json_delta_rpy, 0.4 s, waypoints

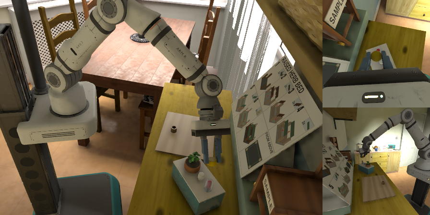R 526 -471 187, -3 -61 -79, -100 4 1, 28. Camera 226 -959 761, 20 79 -58, 98 -21 6

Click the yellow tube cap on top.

{"arm": {"position": {"x": -6.8, "y": -23.1, "z": -32.0}, "rotation": {"roll": -1.8, "pitch": -0.3, "yaw": -3.3}, "grip": 0.00}}
